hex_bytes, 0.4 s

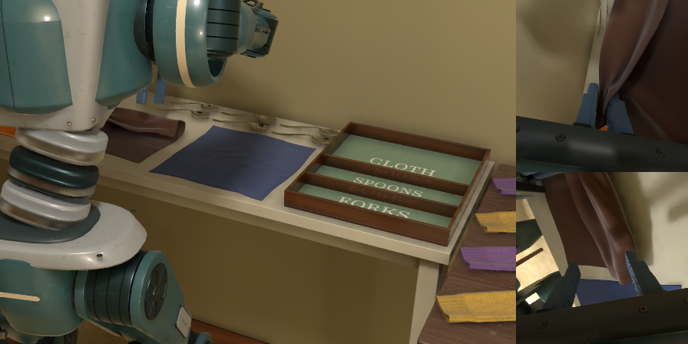R -221 632 1536, -14 94 -30, 40 33 85, 60. L -339 677 1577, 42 32 85, -14 95 -29, 13. Base. Camera 719, 0 46 89, 100 -1 0

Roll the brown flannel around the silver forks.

804815818800800800736800800800800800800EA7800800800
